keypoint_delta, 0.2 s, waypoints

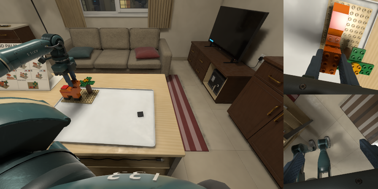R 425 223 83, 0 100 0, 86 0 -51, 110. L -377 360 514, 0 100 -1, 9 1 100, 31. Base. Head 31 41. Camera 496, 0 66 75, 100 0 0

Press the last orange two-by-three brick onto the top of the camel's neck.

R500500500 L500501501498500471503501531 B500500500 E499500
